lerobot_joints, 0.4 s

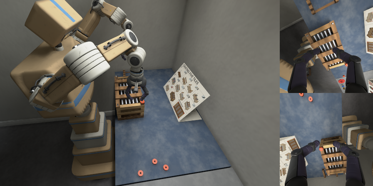R joints 134 21 -115 95 -80 40 -10, 392 -212 340, -1 0 -100, -98 20 0, 36, tips 0 -27 146, 0 26 146. L joints 141 20 -121 99 -72 44 -36, 380 209 350, 0 0 -100, 94 -34 0, 34, tips 0 26 146, 0 -25 146. Torso joints 540. Base. Camera 332 -691 821, 12 73 -68, 99 -14 2
{"right_j1.pos": 134.4, "right_j2.pos": 21.0, "right_j3.pos": -114.7, "right_j4.pos": 95.0, "right_j5.pos": -80.3, "right_j6.pos": 39.5, "right_j7.pos": -10.3, "right_grip.pos": 29, "right_thumb_x.pos": 0.0, "right_thumb_y.pos": -27.1, "right_thumb_z.pos": 145.8, "right_index_x.pos": 0.0, "right_index_y.pos": 26.0, "right_index_z.pos": 146.0, "left_j1.pos": 141.3, "left_j2.pos": 19.9, "left_j3.pos": -121.4, "left_j4.pos": 99.4, "left_j5.pos": -71.6, "left_j6.pos": 44.2, "left_j7.pos": -36.4, "left_grip.pos": 27, "left_thumb_x.pos": 0.0, "left_thumb_y.pos": 25.5, "left_thumb_z.pos": 145.9, "left_index_x.pos": 0.0, "left_index_y.pos": -25.2, "left_index_z.pos": 146.3, "t1.pos": 540.4, "forward.pos": 0.0, "left.pos": 0.0, "turn_left.pos": 0.0}

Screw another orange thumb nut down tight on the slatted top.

{"right_j1.pos": 130.7, "right_j2.pos": 28.1, "right_j3.pos": -128.4, "right_j4.pos": 95.6, "right_j5.pos": -69.2, "right_j6.pos": 32.6, "right_j7.pos": -34.1, "right_grip.pos": 32, "right_thumb_x.pos": 0.0, "right_thumb_y.pos": -29.1, "right_thumb_z.pos": 145.7, "right_index_x.pos": 0.0, "right_index_y.pos": 28.3, "right_index_z.pos": 146.0, "left_j1.pos": 141.3, "left_j2.pos": 19.9, "left_j3.pos": -121.5, "left_j4.pos": 99.4, "left_j5.pos": -71.5, "left_j6.pos": 44.2, "left_j7.pos": -36.4, "left_grip.pos": 27, "left_thumb_x.pos": 0.0, "left_thumb_y.pos": 25.1, "left_thumb_z.pos": 145.4, "left_index_x.pos": 0.0, "left_index_y.pos": -24.6, "left_index_z.pos": 146.2, "t1.pos": 540.6, "forward.pos": 0.0, "left.pos": 0.1, "turn_left.pos": 0.0}
